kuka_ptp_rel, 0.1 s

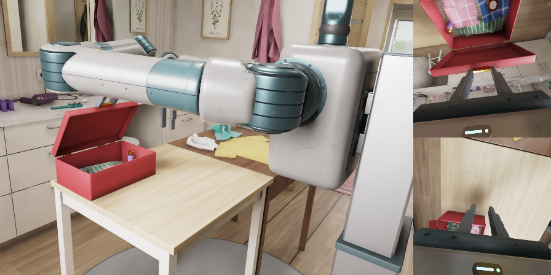R joints 84 29 -79 79 -97 97 137, 706 -184 176, -1 0 -100, -100 -3 1, 36. L joints 92 23 -86 98 51 -84 76, 774 65 294, 68 1 -73, -2 100 0, 50. Torso joints 719. Base. Camera -161 769 534, 55 -78 -30, -80 -59 7

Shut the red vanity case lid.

R: PTP_REL {A1 -0.18, A2 0.00, A3 -0.07, A4 -0.03, A5 -0.12, A6 -0.18, A7 -0.03}
L: PTP_REL {A1 -0.74, A2 0.39, A3 -0.71, A4 2.31, A5 -1.95, A6 -0.63, A7 2.08}
L: GRIP(43.6)
SET_torso({t1 2.3})
